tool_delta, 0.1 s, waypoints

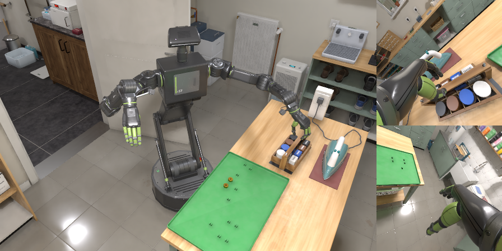R -229 906 1018, 0 100 0, 19 0 -98, 96, tips 15 -12 123, 21 106 124, 4 106 125, -13 107 122, -28 104 102. L 612 1091 1227, 3 100 -2, -77 4 64, 31, tips 14 -23 124, 23 -69 125, 6 -70 125, -10 -40 66, -22 -39 59. Base. Camera 1256, 0 64 77, 100 0 0

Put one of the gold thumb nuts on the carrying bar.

R502495497500500500500t500500500 L496502499500500500501t499501500i500500500m501499500r500499499l500500500 B527485474
